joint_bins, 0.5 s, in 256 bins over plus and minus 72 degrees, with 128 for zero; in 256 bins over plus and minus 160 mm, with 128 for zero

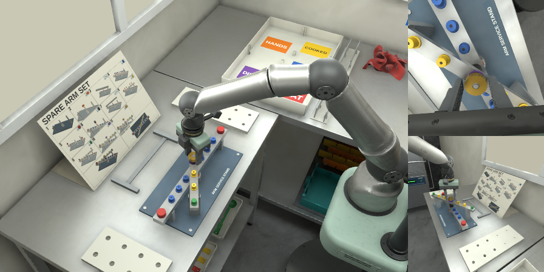R joints -26 34 -10 86 6 60 126, 581 193 127, 0 0 -100, -93 36 0, 41. Torso joints 484. Camera 168 891 1089, 32 -60 -73, -88 -48 0

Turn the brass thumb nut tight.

141 128 147 128 116 128 65 95 127
